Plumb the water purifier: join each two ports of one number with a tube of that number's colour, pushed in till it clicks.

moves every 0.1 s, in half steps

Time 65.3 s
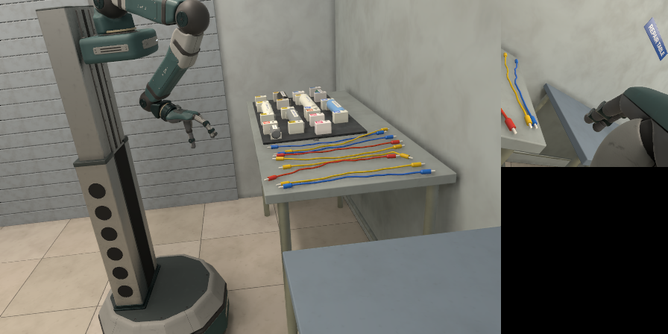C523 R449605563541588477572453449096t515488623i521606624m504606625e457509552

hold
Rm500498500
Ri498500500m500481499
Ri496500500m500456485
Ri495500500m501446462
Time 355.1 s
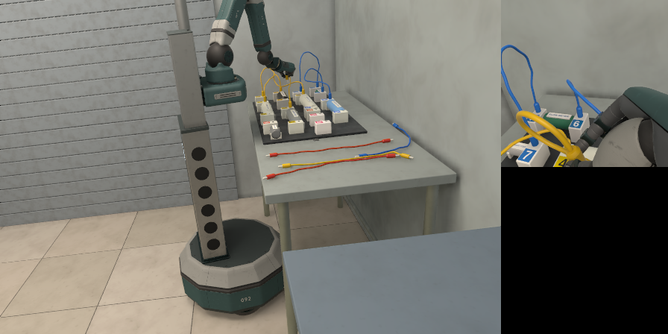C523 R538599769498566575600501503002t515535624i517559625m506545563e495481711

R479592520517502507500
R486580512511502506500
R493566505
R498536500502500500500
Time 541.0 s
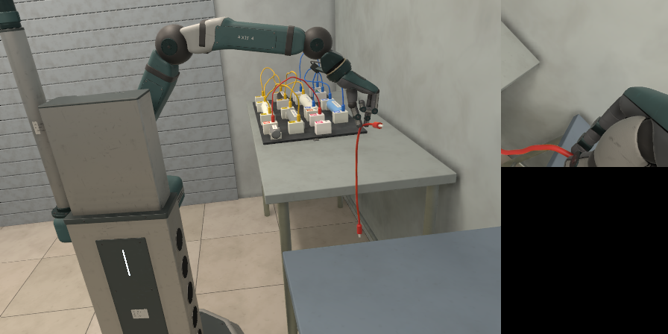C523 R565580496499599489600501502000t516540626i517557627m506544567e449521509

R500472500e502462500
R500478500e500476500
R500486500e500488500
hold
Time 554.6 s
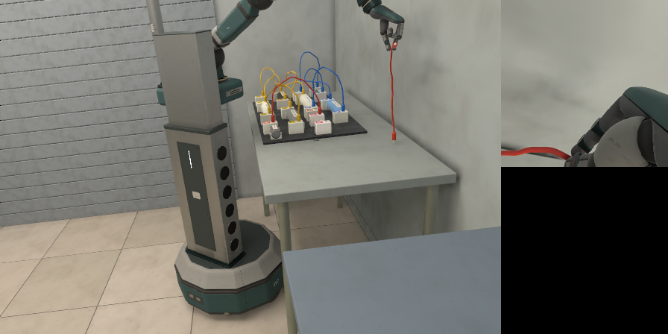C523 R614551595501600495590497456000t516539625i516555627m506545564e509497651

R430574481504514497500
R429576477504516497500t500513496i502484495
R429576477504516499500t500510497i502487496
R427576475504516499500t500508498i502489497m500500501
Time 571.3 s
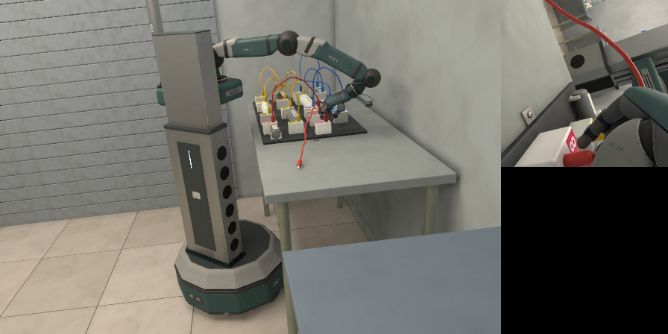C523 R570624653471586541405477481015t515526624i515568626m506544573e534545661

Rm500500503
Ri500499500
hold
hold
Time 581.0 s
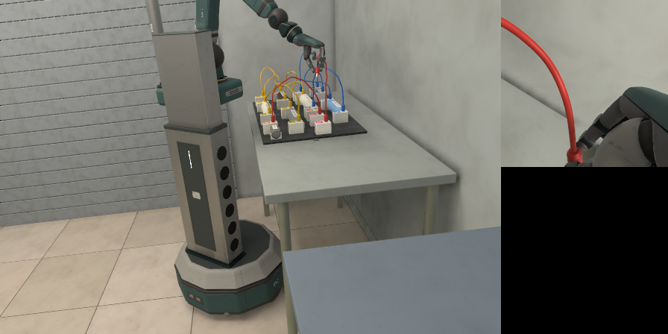C523 R557564624510597480592483464003t515533624i517557626m506545563e460468678

R511456620527502490500
R506470625529502491500
R503480629531502493500
R499486632530500495500
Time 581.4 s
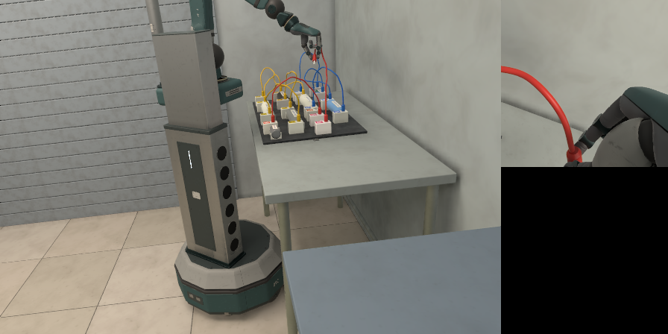C523 R558557649516599499590485460003t516533624i517557626m506545563e449467684

R497490632530498495500
R497490634530498497500
R499490634532498499500
R499490634531498501500
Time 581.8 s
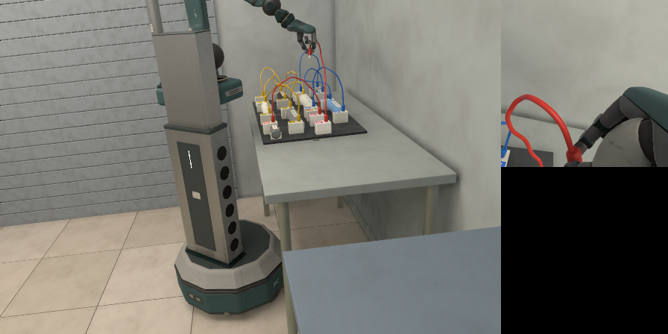C523 R557554675518596519590491458003t516533624i517557626m506545563e442468684

R499496632531496503500
R500516624531500503500
R503542609531504501500
R508570576528508498500
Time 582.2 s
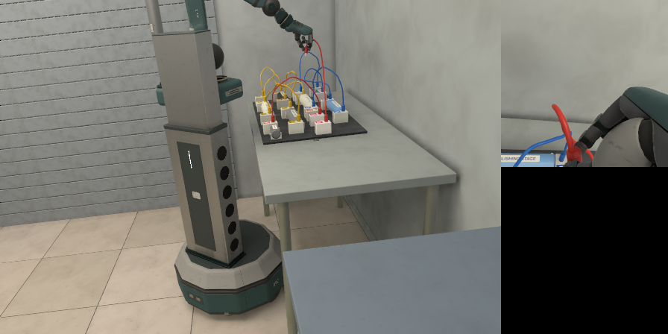C523 R557557699517591539590501457003t516533624i517557626m506545563e443468682

R511590545523512494500
R518596521519514493500
R522596511517514493500
R523594504515514494500
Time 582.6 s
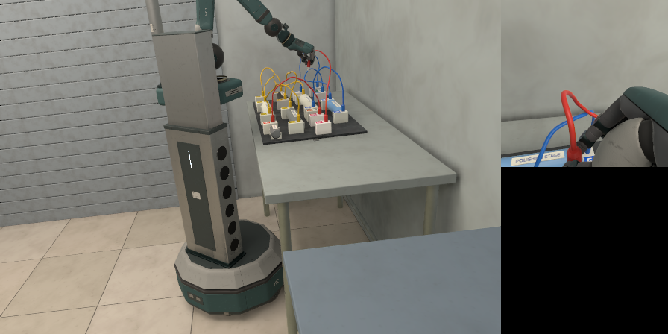C523 R560575705525584549586504449003t516533624i517557626m506545563e461468684

R523594502515512492500
R520590501513512492500
R516588501513510490500
R512580500508506489500
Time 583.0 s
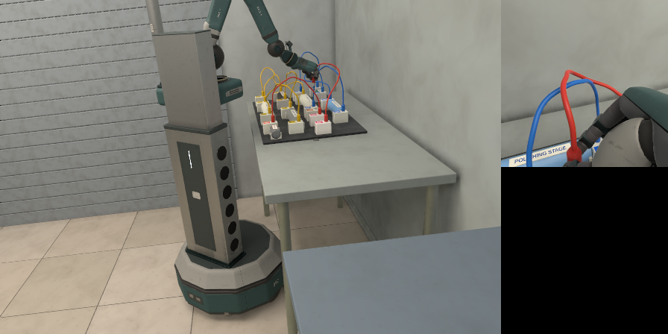C523 R565593706533577555582505443003t516533624i517557626m506545563e485474687

R508574499506504489500
R499566496504502487500
R489562496502502488500
R491558495502500488500
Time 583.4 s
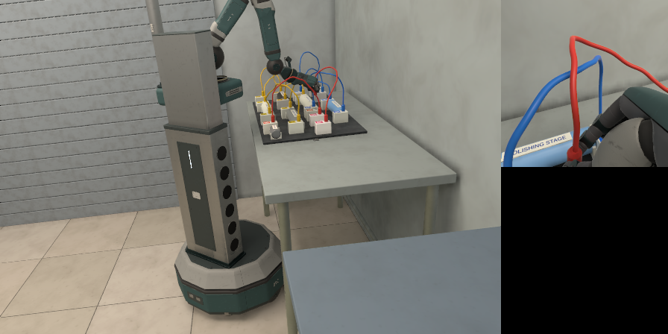C523 R565607706541572556581500441003t516533624i517557626m506545563e504485689

R500554498502500488500
R504534499
R502512500
hold
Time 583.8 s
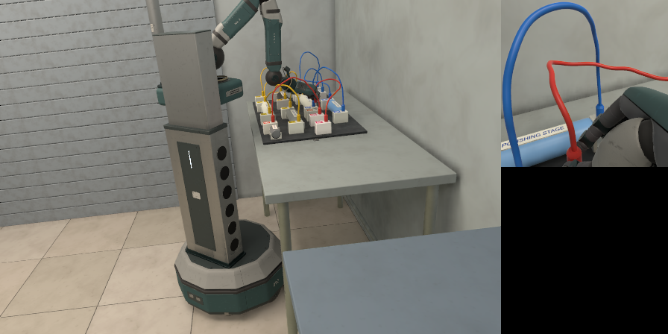C523 R565614705545569557581496441003t516533624i517557626m506545563e513493690

R498500498500500500500
hold
R500500500
hold
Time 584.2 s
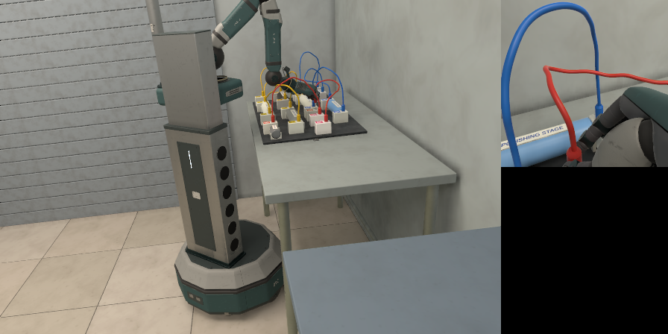C523 R565614705545569556581496441003t516533624i517557626m506545563e513493690

Rt503515495
hold
R502504500
R502516500
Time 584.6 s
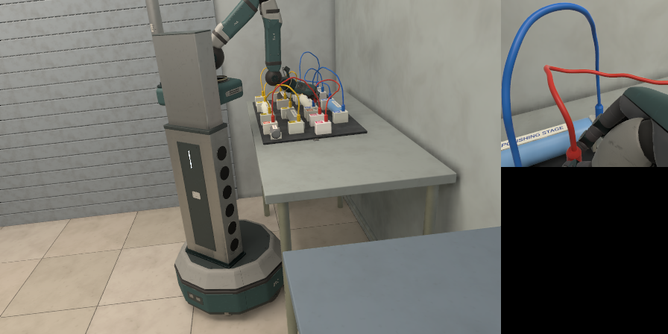C523 R565615705545569556581496441003t517533624i517557626m506545563e513494690

R502526498
R502524498
R500516498
R500510500
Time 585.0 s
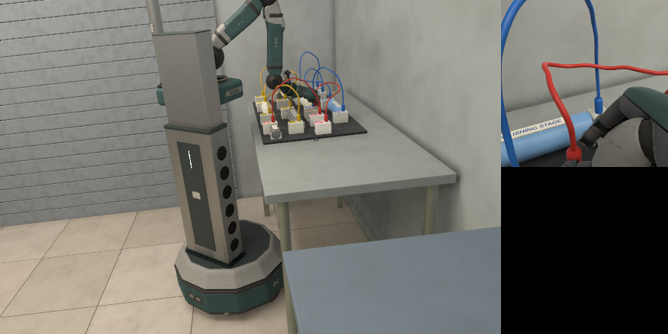C523 R566619705545569556581496441003t517533624i517557626m506545563e517498690

R500510500
R500512502
R500510502500500498500
R500506502
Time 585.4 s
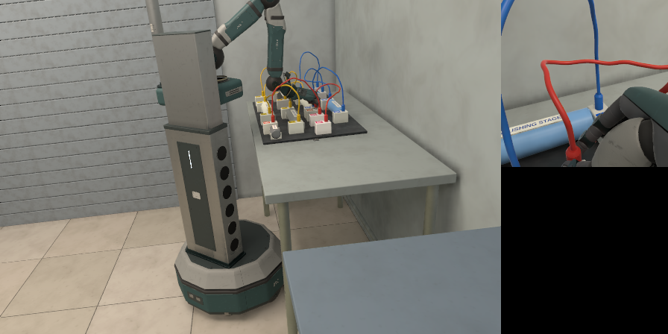C523 R566621705545569556581495441003t518533624i517557626m506545563e519500691

hold
R500504502
hold
R498504502497498496500t501521492i503480491
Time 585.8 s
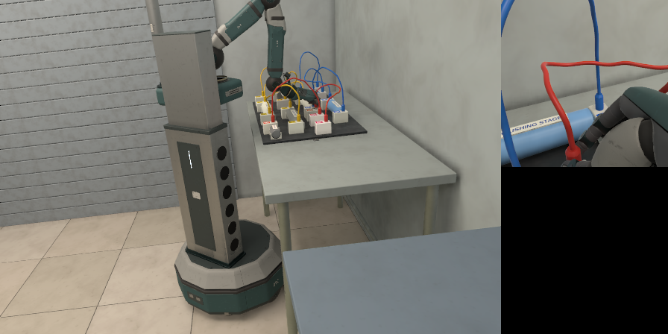C523 R566621705545569557581495441003t518533624i517557626m506545563e519500691

R494504503490492487500t502530486i505471485
R492506503487490482500t503531486i506470485
R496512503490494487500
R498514500t502530486
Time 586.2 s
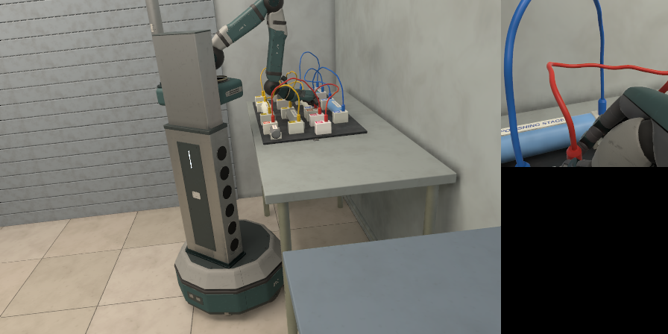C523 R565622705549568554582484446002t518534624i516557626m506545563e523505691

R498516500
R498520500
R500522502
R500520502t500528487i506468483
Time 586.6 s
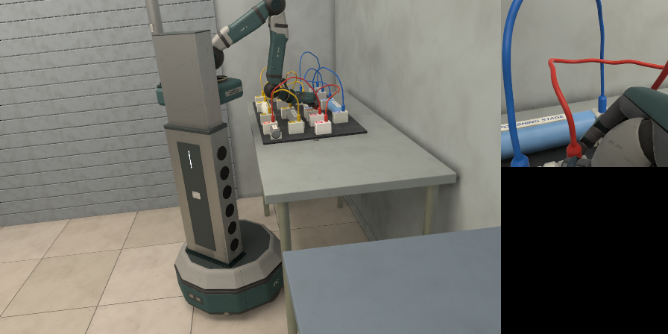C523 R565624705550568554582483446001t520535623i516557626m506545563e524508691

R498516500
hold
hold
hold
R500504502
